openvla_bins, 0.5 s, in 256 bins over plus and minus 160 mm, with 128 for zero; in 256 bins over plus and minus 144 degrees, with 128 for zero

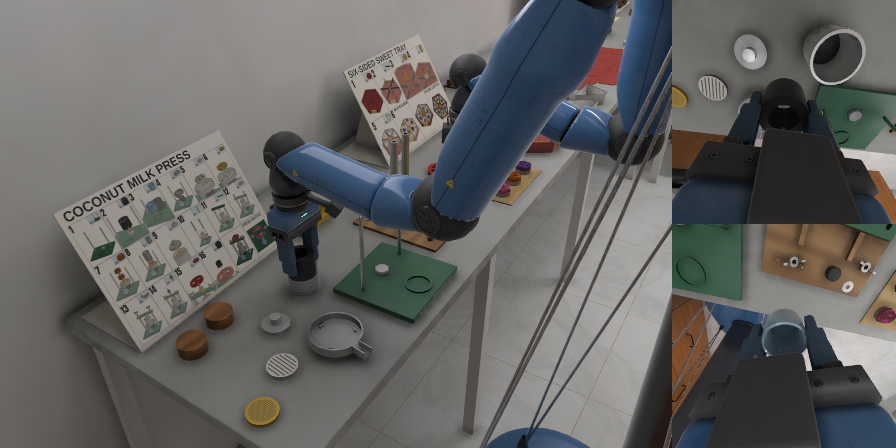R 271 -105 1271, 5 84 53, 20 -53 82, 51. L -67 69 1128, 9 85 52, 61 -46 65, 54. Base. Camera 788, -6 -84 -54

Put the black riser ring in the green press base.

128 128 128 128 128 128 130 196 95 188 126 129 128 117 128 128 128
